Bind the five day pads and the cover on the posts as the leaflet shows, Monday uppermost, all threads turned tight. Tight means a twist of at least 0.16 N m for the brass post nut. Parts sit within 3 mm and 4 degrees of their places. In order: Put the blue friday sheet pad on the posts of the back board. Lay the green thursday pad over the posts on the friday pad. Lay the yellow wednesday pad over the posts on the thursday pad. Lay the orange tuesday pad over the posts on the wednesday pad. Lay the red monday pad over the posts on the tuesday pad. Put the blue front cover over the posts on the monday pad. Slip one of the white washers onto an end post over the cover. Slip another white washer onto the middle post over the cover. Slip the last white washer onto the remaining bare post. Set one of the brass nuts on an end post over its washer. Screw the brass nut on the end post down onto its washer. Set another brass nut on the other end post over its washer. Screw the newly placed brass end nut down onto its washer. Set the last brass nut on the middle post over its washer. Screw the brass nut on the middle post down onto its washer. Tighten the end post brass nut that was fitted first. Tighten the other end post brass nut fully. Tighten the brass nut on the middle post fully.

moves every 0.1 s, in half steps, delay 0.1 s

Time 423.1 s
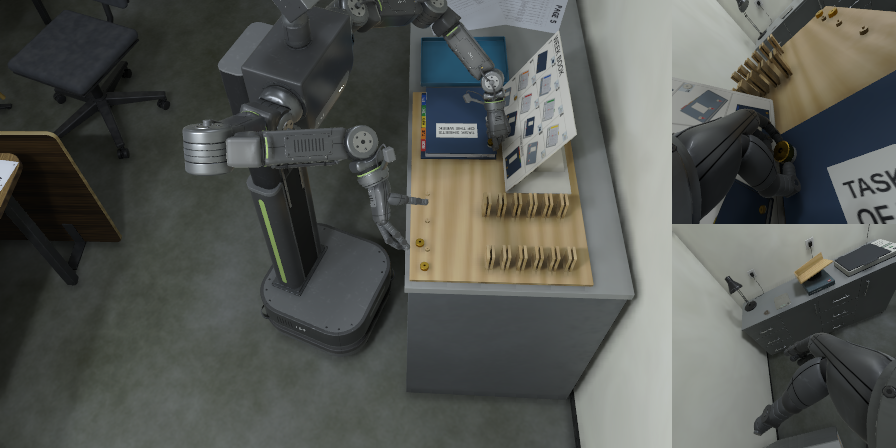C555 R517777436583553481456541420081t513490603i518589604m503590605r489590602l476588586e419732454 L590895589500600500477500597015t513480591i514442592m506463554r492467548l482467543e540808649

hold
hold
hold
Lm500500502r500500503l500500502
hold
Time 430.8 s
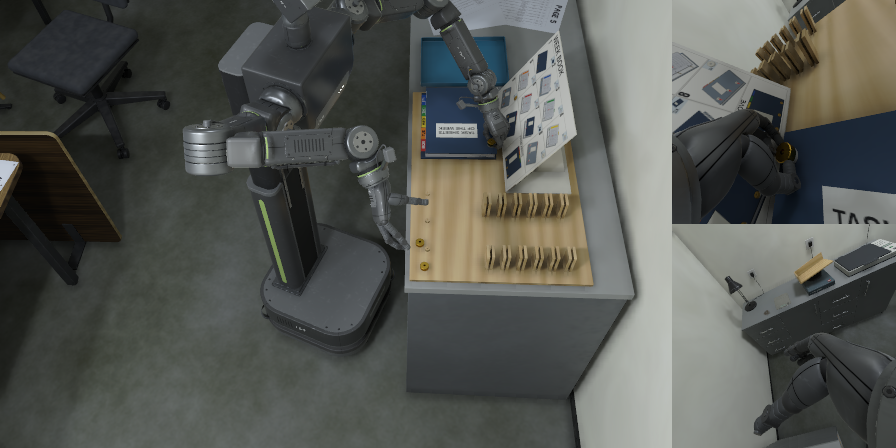C555 R517777436583553481456541420081t513490603i518589604m503590605r489590602l476588586e419732455 L590895588501600498453502588012t514478591i514444592m506464562r492466556l482467550e541803651

L497500500502520501500t500495498i501505497m500500499r500500498l500500498
L497500500503550500500t501491496i502509495m500500497
L497500500500580500500r500500497
L496498499498606499500t501490497i502510496m500500497l501500498
L496498499497622500500m500500497r500500498
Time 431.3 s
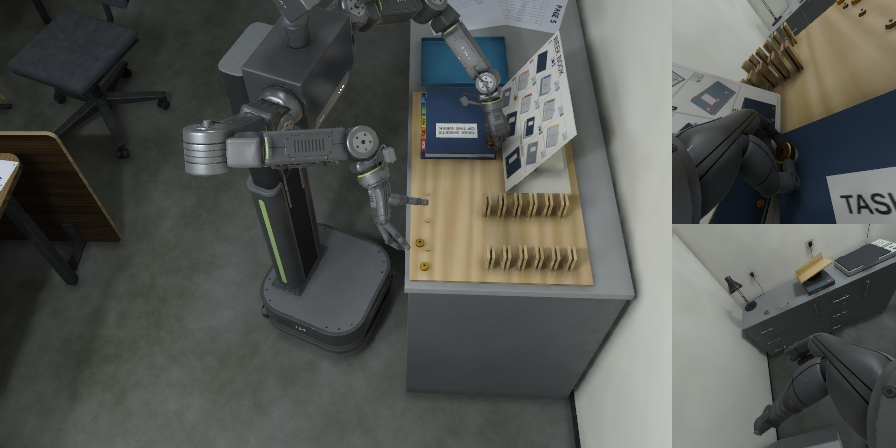C555 R517777436583553481456541420081t513490603i518589604m503590605r489590602l476588586e419732455 L590895588500600500476500597010t514477590i515444591m506464559r492466554l482467548e541807650

L496498499497628500500r500500498l501500498
L496498499497628500500m500500497r500500498l500500498
L496498499499598502500
L496498499500558500500m500500498r500500498l500500498
hold
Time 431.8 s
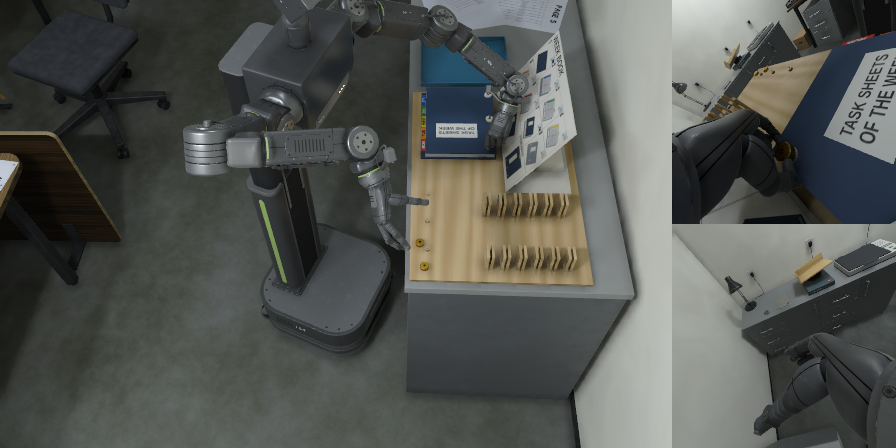C555 R517777436583553481456541420081t513490603i518589604m503590605r489590602l476588586e419732455 L590895588499600498557503582010t514477590i515444591m506463555r492467551l482467546e547814631

Lm500499498r500499498l500499498
hold
hold
L497498500500500500500
Lt501490496r500499499l500499500
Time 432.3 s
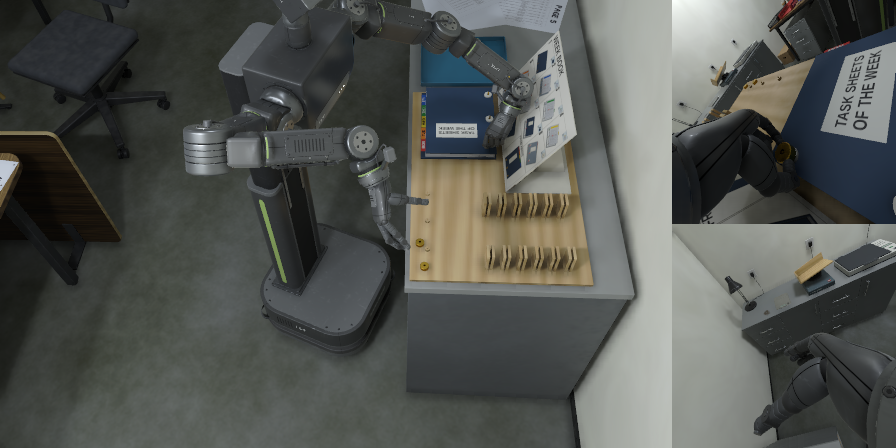C555 R517777436583553481456541420081t513490603i518589604m503590605r489590602l476588586e418732455 L590895588499600498565503576011t514477590i515445592m506463553r492466548l482466543e548814627

hold
hold
L497498500500500500500
Lr499499499l500499499
hold
hold
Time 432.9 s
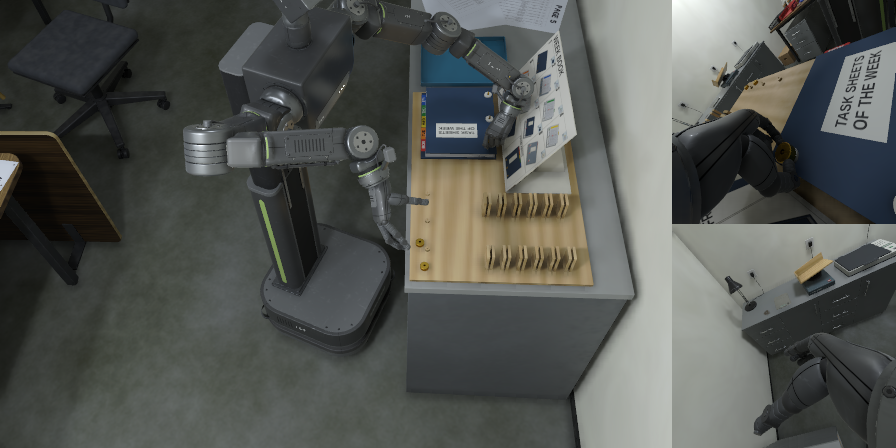C555 R517777436583553481456541420081t513490603i518589604m503590605r489590602l476588586e418732455 L590895588498600497565504576011t514477590i515445592m506462553r492465548l482465543e548815626

L497498500504482498500t501492497i501508496
L496500502504462498500t500497499i500503499
L498500503504432498500t500501500i500499500
L498500503501406498500
L498498503501388498500t500502500i500498500
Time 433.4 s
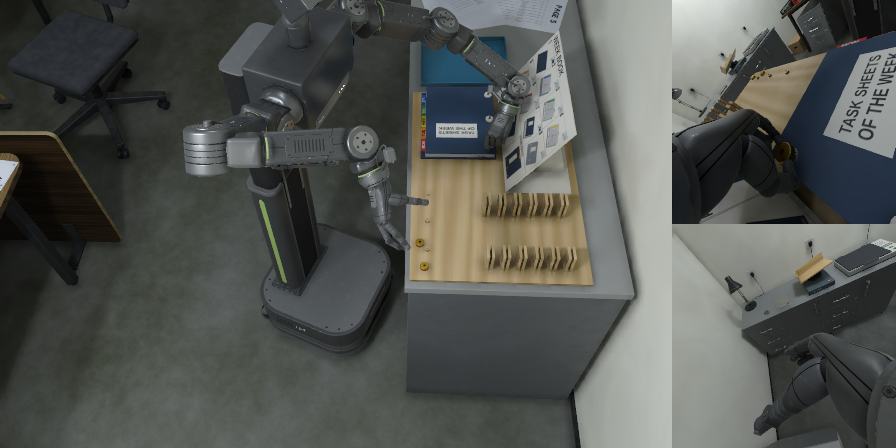C555 R517777436583553481456541420081t513490603i518589604m503590605r489590602l476588586e418732455 L590895588499600498551502586012t514478591i515444592m506462553r491464547l482464542e547814632

L498498503498380499500i500498500
L499496502498388499500t500502500
L499496502498398499500t500501500
L498496499497414498500e506450525
L498496499497444498500
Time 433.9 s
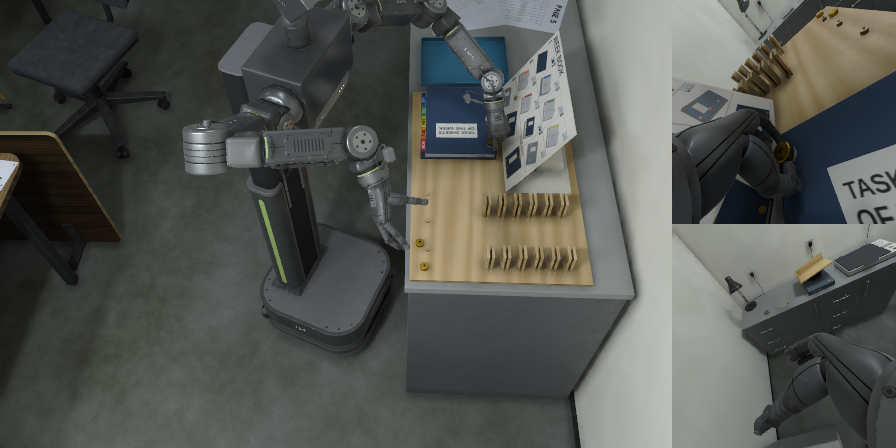C555 R517777436583553481456541420081t513490603i518589604m503590605r489590602l476588586e419732455 L590895589500600500476500597016t514480591i515441592m506462553r491464547l482464542e540808650

L497496498496472499500m500500501r500501501l500501501
Lm500501505r500501504l501503502
Lm500501506r500501503l501502504
Li499500500m500501506r500501506l501501505
Lt500499500i499501500m500500505r500501506l500500506
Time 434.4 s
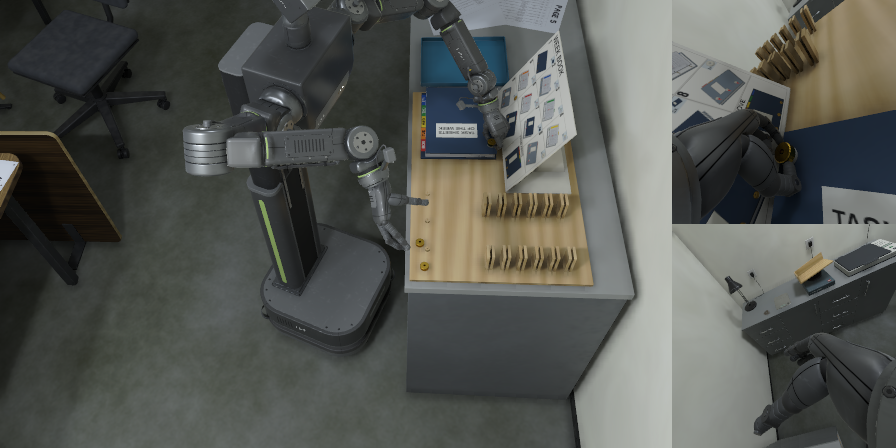C555 R517777436583553481456541420081t513490603i518589604m503590605r489590602l476588586e419732455 L590895588501600499453502588015t514480591i515442592m506464557r491465550l482467545e542803651

L497498500500502500500t501495500i500505500l500500504
L497496500500504500500
L497496500500508500500i501505500
L497498500500514500500t500498499i500503498
L497500500501538498500t500494497i501506496m500500498r500500498l500500498
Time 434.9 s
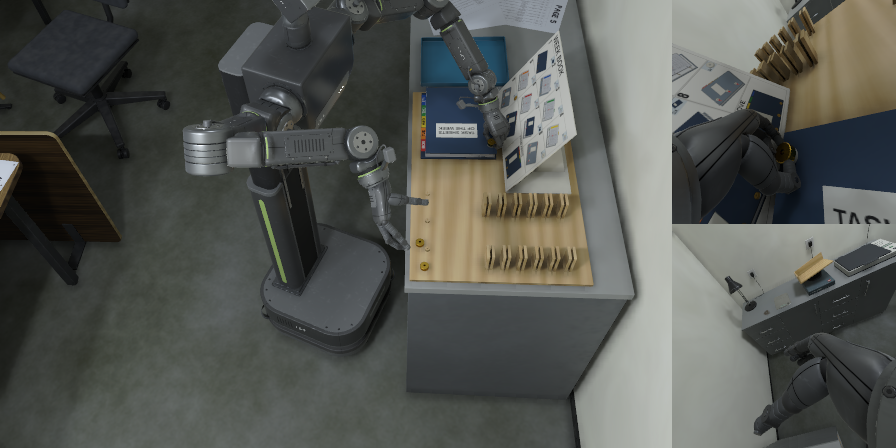C555 R517777436583553481456541420081t513490603i518589604m503590605r489590602l476588586e419732455 L590895588501600499455502589011t514478591i514444593m506464562r491466556l482467550e541803651

L497500500500572500500t501491495i502510494m500500497l501500498
L497498500500604500500r500500497
L496496499497626500500t500490497i502511496m500500497l501499498
L496496499496620499500r500500498
L496496499497582500500m500500497r500500498l500500498
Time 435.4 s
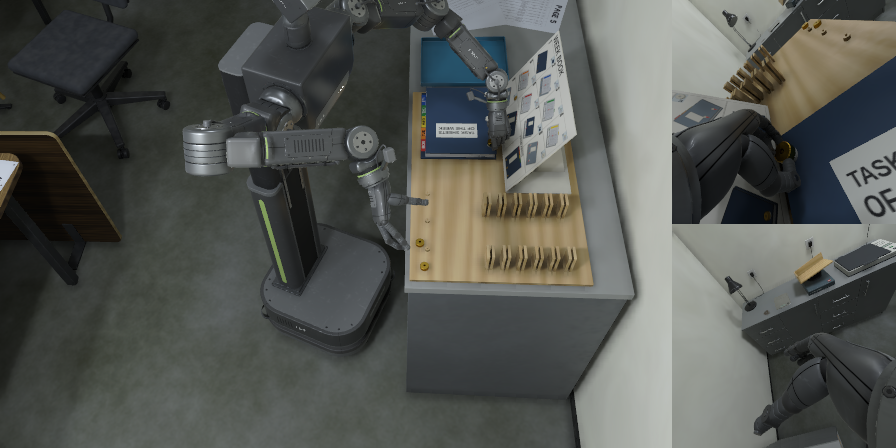C555 R517777436583553481456541420081t513490603i518589604m503590605r489590602l476588586e418732455 L590895588500600500505500600010t515477590i514444591m506463559r491466553l482467548e542811645

L496496499497542500500t500491496i502511495r500500498l500500498
hold
Lm500500498r500500498l500500498
hold
Lt500491497i502509496m500500498r500500498l500500499
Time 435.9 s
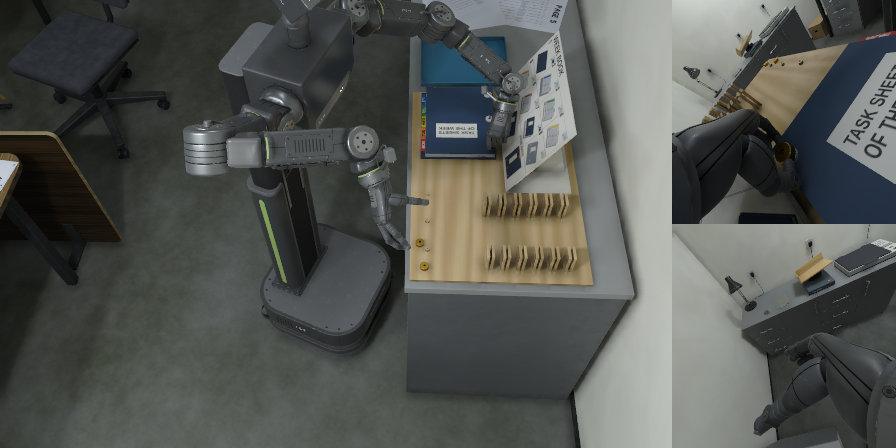C555 R517777436583553481456541420081t513490603i518589604m503590605r489590602l476588586e418732455 L590895588499600497540503592010t515477591i514445592m506463555r492466550l482466545e545813637

L496498502501486498500t500496499i501504499m500500501r500499500
L496498502501468498500t500501500i500499500r500500501l500500501
L498498503503436500500
L498498503500408500500t500502500i500498500
L499498502500396500500t500503500i500498500
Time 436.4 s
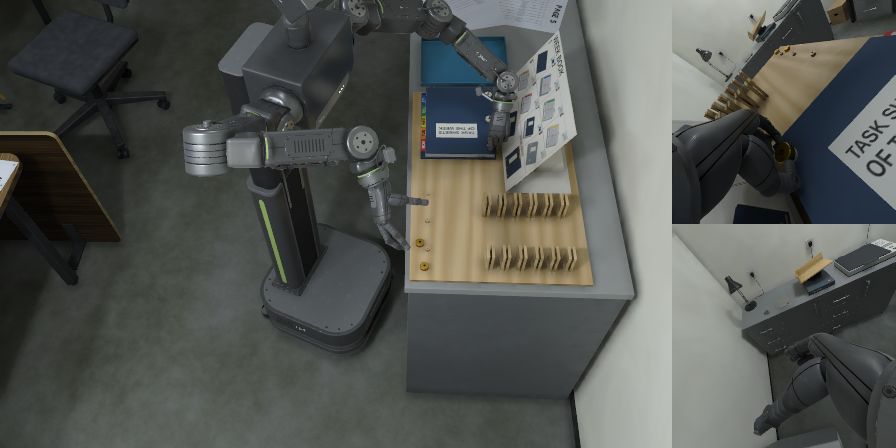C555 R517777436583553481456541420081t513490603i518589604m503590605r489590602l476588586e418732455 L590895588500600499519501598012t514478591i514443592m506463555r492466550l482466545e544812641

L498498503498398499500
L499498502498406499500t500501500
L498496499497432498500t500499500
L497494498496462499500
Lm500500501r500500501
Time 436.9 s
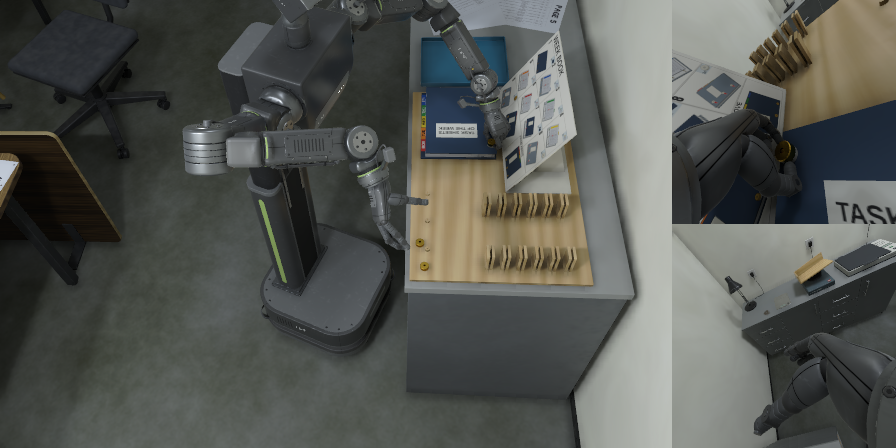C555 R517777436583553481456541420081t513490603i518589604m503590605r489590602l476588586e419732455 L590895589501600500456501590015t514480591i514441592m506463556r492466550l482466545e541805651

Li500500499m500500504r500500503l500500501
Lm500500505l500500503
Lm500500505r500499503
Lt500496500i500504500r500500503l501501504
L498500499500502500500t500495500i500505500
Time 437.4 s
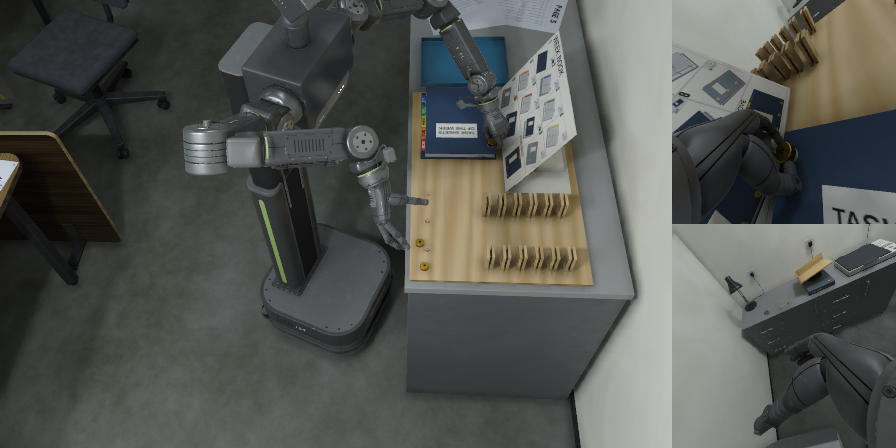C555 R517777436583553481456541420081t513490603i518589604m503590605r489590602l476588586e419732455 L590895589501600499453502588014t514479591i514441592m506464561r492466554l482466548e541803651

L498500499500508500500i500503500
L497500500500520500500t500497498i501504498
L497500500500534500500t501490495i502510495m500500498r500500498l500500498
L496500499500542500500t501483492i503516491m500500497
L497500498498544499500t501483492i503517491r500500497l501500498
